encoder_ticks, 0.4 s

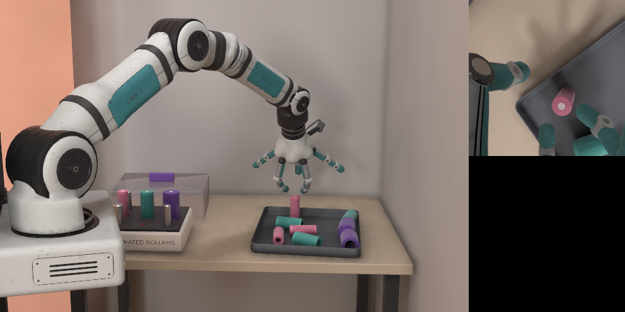R joints -36 53 63 17 42 143, 667 498 108, 20 38 -91, -42 -80 -42, 63, tips 0 -39 147, 113 -37 129, 23 32 147, -23 32 147, -113 -37 129. Torso joints 633. Base. Camera 84 -1135 554, 24 95 -22, 97 -25 0
1641,2650,2768,2238,2527,3675,63,0,-39,147,113,-37,129,23,32,147,-23,32,147,-113,-37,129,633,0,0,2048

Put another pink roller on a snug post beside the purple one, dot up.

1637,2678,2749,2239,2519,3676,59,0,-37,147,113,-37,129,23,31,147,-23,31,147,-112,-37,130,633,0,0,2048
